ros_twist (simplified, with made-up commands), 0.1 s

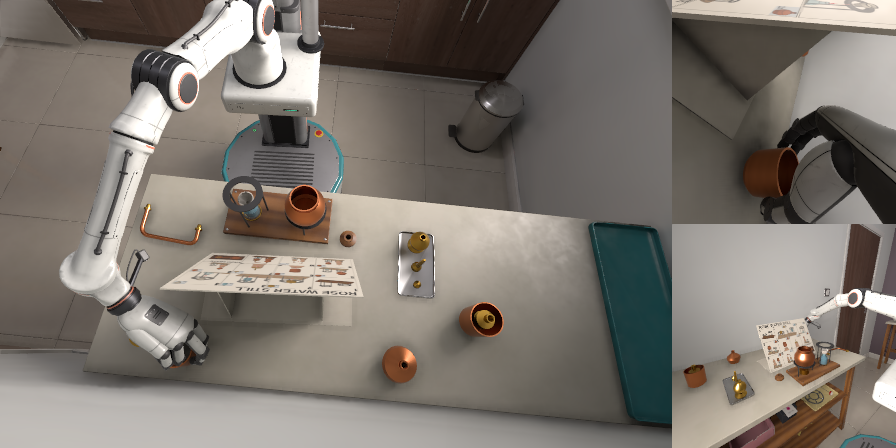R 903 -123 60, 49 -12 -86, 24 97 0, 77, tips 22 17 177, 34 116 178, 9 114 178, -14 57 94, -30 56 85. Base. Camera 890 232 940, -36 3 -93, -3 100 5

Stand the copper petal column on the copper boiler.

twist: {linear: {x: 0.000, y: 0.000, z: 0.000}, angular: {x: 0.00, y: 0.00, z: 0.00}}
gripper: {position: 0.071}
thumb: {thumb_x: 0.000, thumb_y: 0.019, thumb_z: 0.000}
index: {index_x: 0.000, index_y: -0.021, index_z: 0.000}
middle: {middle_x: 0.000, middle_y: 0.000, middle_z: 0.000}
ring: {ring_x: 0.000, ring_y: 0.000, ring_z: 0.000}
little: {little_x: 0.000, little_y: 0.000, little_z: 0.000}
cmd_vel: {linear: {x: 0.000, y: 0.000}, angular: {z: 0.00}}
